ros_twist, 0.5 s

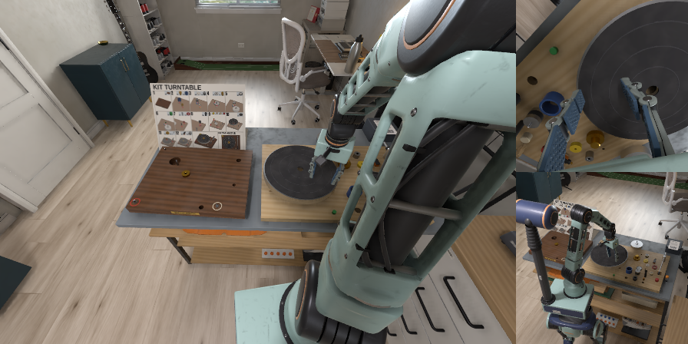R 414 -165 121, 11 -9 -99, 54 84 -2, 63. Base. Camera -2 125 639, 66 -9 -74, -14 -99 0

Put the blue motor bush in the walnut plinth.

twist: {linear: {x: -0.060, y: -0.221, z: -0.018}, angular: {x: -0.01, y: -0.06, z: -0.45}}
gripper: {position: 0.063}
cmd_vel: {linear: {x: 0.000, y: 0.000}, angular: {z: 0.000}}
